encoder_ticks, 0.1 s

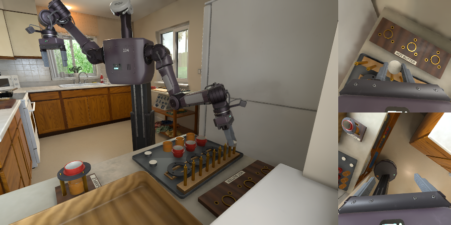R joints -9 139 37 122 -74 51 150, 375 -237 476, 0 0 -100, 0 -100 0, 110. L joints 4 20 55 92 -58 -89 78, 357 636 148, 9 36 -93, 97 -25 0, 37. Torso joints 834. Base. Camera 1059 557 452, -93 -27 -26, -27 96 -1
1949,3632,2469,3434,1201,2628,3757,110,2092,2274,2668,3090,1392,1031,2941,37,834,0,0,2048

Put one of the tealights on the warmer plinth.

1949,3633,2469,3434,1201,2628,3757,110,2090,2367,2663,2980,1426,1098,2911,34,834,0,0,2048
